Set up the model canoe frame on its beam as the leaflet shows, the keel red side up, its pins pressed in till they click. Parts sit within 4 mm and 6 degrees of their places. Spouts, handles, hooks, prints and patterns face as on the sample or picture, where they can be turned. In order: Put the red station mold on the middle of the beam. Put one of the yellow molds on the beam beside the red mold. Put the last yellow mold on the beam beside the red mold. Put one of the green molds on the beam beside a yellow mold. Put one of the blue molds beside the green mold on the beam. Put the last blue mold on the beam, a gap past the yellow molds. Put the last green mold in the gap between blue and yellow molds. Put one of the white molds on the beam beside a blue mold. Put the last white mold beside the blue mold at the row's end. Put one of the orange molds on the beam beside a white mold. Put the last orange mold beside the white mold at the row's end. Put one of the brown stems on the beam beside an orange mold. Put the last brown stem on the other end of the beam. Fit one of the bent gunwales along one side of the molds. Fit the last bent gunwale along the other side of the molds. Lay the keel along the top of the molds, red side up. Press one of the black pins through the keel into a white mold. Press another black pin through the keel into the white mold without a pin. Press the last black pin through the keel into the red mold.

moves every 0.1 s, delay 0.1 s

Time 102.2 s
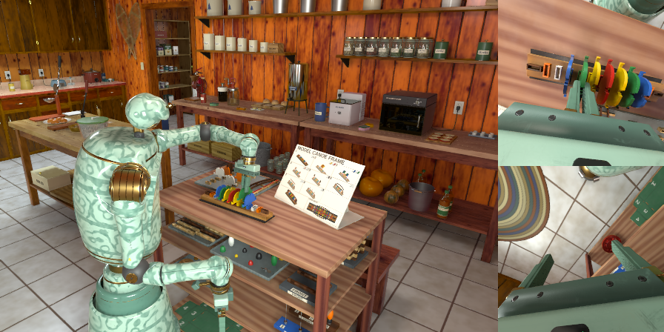C520 R477742513500600501485500599110e405693516 L497669629491599486419501559006e449614685

L499504500
L499505499
L499505499
L499505500
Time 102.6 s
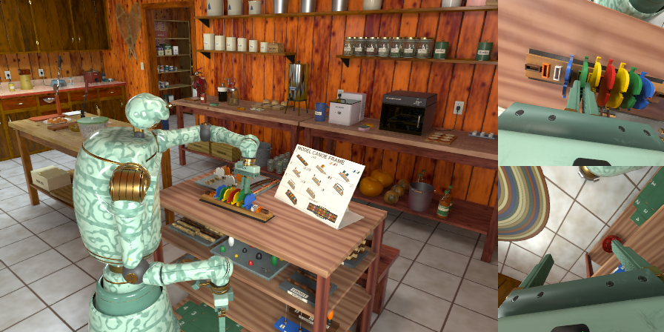C520 R477742513500600501485500599110e405693516 L497671629491599486419501559006e449615685

L499505500
L500505501
L500505500500500500500
L500505500
